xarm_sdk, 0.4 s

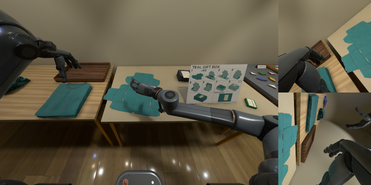R 575 -15 994, 93 10 -36, -3 98 20, 96, tips 17 -13 122, 29 106 123, 6 107 125, -18 107 121. L 513 324 1133, 0 0 -100, -100 0 0, 96, tips 17 13 122, 29 -106 123, 6 -107 125, -18 -107 121. Base. Head 0 45. Camera 131 0 1378, 71 0 -71, 0 -100 0
right.set_servo_cartesian([574.8, -15.3, 994.4, 150.4, 65.9, 154.4])
right.set_gripper_position(850)
right.move_thumb(16.9, -12.8, 121.9)
right.move_index(29.1, 106.0, 123.5)
right.move_middle(5.6, 107.1, 124.6)
right.move_ring(-18.0, 106.9, 121.1)
left.set_servo_cartesian([513.0, 323.7, 1132.5, 180.0, -0.1, -90.0])
left.set_gripper_position(850)
left.move_thumb(16.9, 12.7, 121.9)
left.move_index(29.1, -106.0, 123.5)
left.move_middle(5.6, -106.9, 124.6)
left.move_ring(-18.0, -107.0, 121.0)
base.move(0.0, 0.0, 0.0)
head.move(-0.1, 45.0)

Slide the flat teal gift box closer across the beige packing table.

right.set_servo_cartesian([576.6, -62.0, 973.1, 142.5, 30.7, 116.9])
right.move_thumb(16.8, -12.7, 121.9)
right.move_index(29.1, 105.9, 123.5)
right.move_middle(5.6, 107.0, 124.6)
right.move_ring(-18.0, 106.8, 121.1)
left.set_servo_cartesian([513.0, 323.4, 1132.5, 180.0, 0.0, -90.0])
